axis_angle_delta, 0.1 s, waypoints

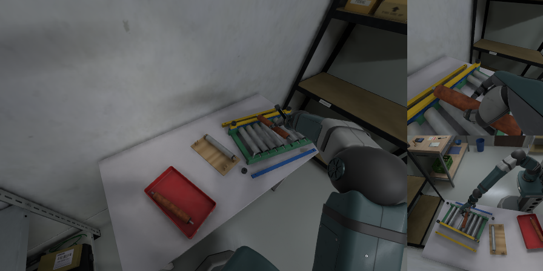R 656 421 151, -4 54 -84, 99 -12 -12, 14, tips 15 27 124, 17 67 126, 7 45 63. Base. Head 48 49. Camera -7 231 742, 44 49 -75, 74 -67 0

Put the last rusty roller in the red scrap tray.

position: -9.1 4.2 -0.8; rotation: 0.18 0.45 0.88 2.8; gripper: 0.1; thumb: 0.5 2.5 -0.8; index: 0.3 -2.7 -1.0; middle: 0.0 0.0 0.0
base: 0.0 0.0 0.0
head: -0.2 0.0
